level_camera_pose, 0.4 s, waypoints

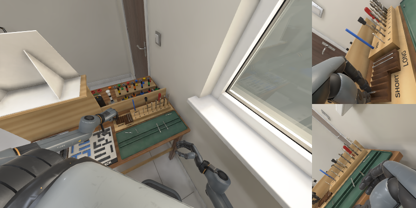R 126 608 209, -95 17 26, 29 16 94, 30, tips 17 23 123, 26 70 125, 6 70 124, -15 70 121. L -293 623 426, -7 93 35, -54 26 -80, 0, tips 16 -40 124, 24 -53 125, 6 -44 69, -13 -41 62. Base. Head 20 48. Camera 665, 0 74 67, 100 0 0
R531652302405517526529516594030t500500500i500500500m500500500r500500500 L427656356493593535446526420000t500500500i500500500m500500500r500500500 B500500500 E500500

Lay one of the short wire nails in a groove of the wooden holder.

R531652302405517526529516594031r500501500 L427657356494593535444526421000t503495499i499505498
